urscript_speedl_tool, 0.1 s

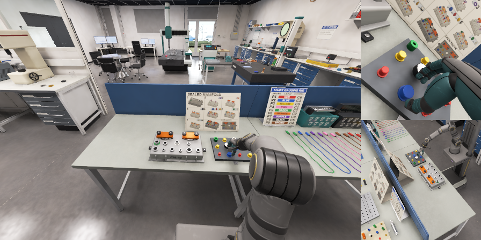R 307 579 477, 0 100 0, 5 0 100, 43, tips 13 12 104, 20 67 106, 6 67 105. Base. Camera 639, 0 59 81, 100 0 0

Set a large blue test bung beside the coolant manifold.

speedl(in_tool([0.000, 0.000, 0.000, 0.00, 0.00, 0.00]), a=5)
rq_move(117)
set_thumb([0.000, 0.000, 0.000])
set_index([0.000, 0.000, 0.000])
set_middle([0.000, 0.000, 0.000])
set_base([0.000, 0.000, 0.00])
